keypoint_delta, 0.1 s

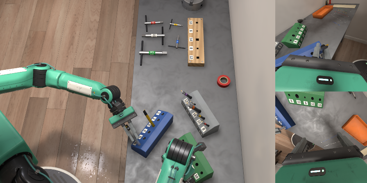R 85 1335 488, 0 100 0, 66 0 -75, 110. L -75 1469 705, 48 41 -77, -88 27 -40, 11. Camera 1573, -4 84 54, 100 4 0

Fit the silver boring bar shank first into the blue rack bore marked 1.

R500500500500500499500499499 L489477507511497506491503497
